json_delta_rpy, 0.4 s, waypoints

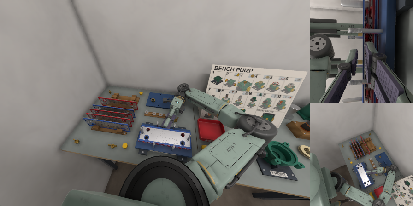R 509 0 66, -93 34 -16, 17 0 -99, 13. Base. Camera 234 13 520, 66 11 -74, 16 -99 0

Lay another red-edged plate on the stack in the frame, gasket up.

{"arm": {"position": {"x": 19.2, "y": 20.9, "z": 48.7}, "rotation": {"roll": -0.1, "pitch": -18.7, "yaw": 0.0}}, "base": {"forward": -0.2, "left": 0.1, "turn_left": 0.0}}
